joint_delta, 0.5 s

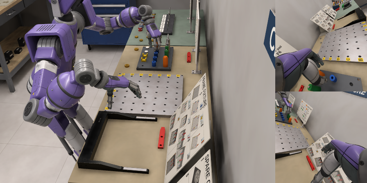R joints 19 59 36 114 90 -91 -20, 388 -383 243, 14 10 -98, 81 56 17, 96, tips 15 -12 123, 21 106 124, 4 106 125, -13 107 122. L joints 31 57 4 106 84 -85 -34, 428 333 128, 0 0 -100, -64 77 0, 39, tips 15 -20 124, 24 -73 125, 6 -74 125, -10 -40 66. Torso joints 495. Base. Camera 626 -1335 924, -15 82 -55, 99 15 -6

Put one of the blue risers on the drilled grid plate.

Rt500500500i500500500m500500500r500500500 L483474471450496520390499t500499500i500500500m500500500r500500500 B500500500
